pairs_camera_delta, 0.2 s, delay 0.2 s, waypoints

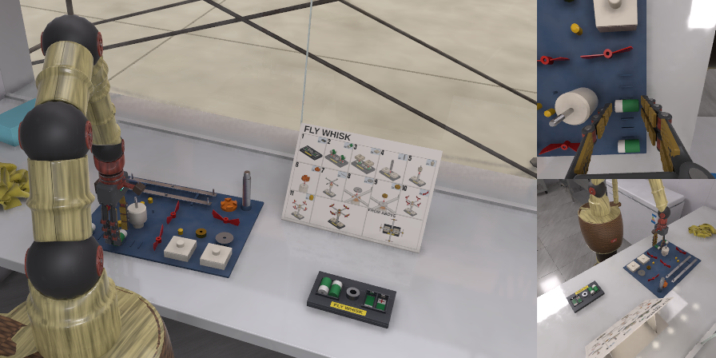R -422 146 1642, -4 83 56, -26 53 -81, 59. Base. Camera 1094, 4 -83 -55

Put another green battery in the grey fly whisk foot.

position x=-1 y=-1 z=+0 rotation rx=+0.1 ry=-0.4 rz=-0.2 grip=-19 | base forward=+0 left=+0 turn_left=+0.0
